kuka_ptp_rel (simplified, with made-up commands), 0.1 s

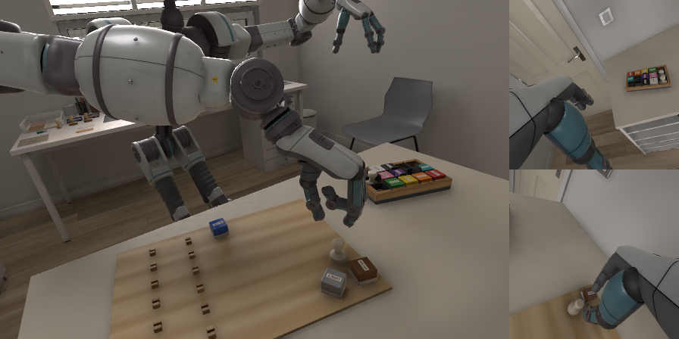R joints 129 45 -111 94 70 -46 45, 866 -185 114, 3 1 -100, 96 27 3, 17, tips 22 32 154, 23 84 155, 8 55 92. L joints 85 89 -31 128 82 -82 39, 564 423 324, 0 0 -100, -100 0 0, 119, tips 22 14 152, 30 -130 154, 6 -130 154. Torso joints 422. Camera 1090 -558 425, -67 59 -44, 70 71 -10

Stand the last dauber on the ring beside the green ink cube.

R: PTP_REL {A1 -0.38, A2 -0.25, A3 0.01, A4 -0.26, A5 -0.31, A6 0.20, A7 0.20}
